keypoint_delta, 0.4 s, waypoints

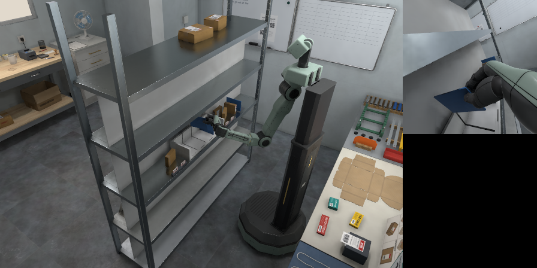R 39 1218 1863, -72 43 55, 55 -13 82, 0, tips 19 47 148, 30 65 150, 8 66 150, -13 52 68. Base. Camera 1440, 0 58 81, 100 -1 0

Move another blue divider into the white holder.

R497506497503496507505496507t502518494i498491496m499492496r500500500
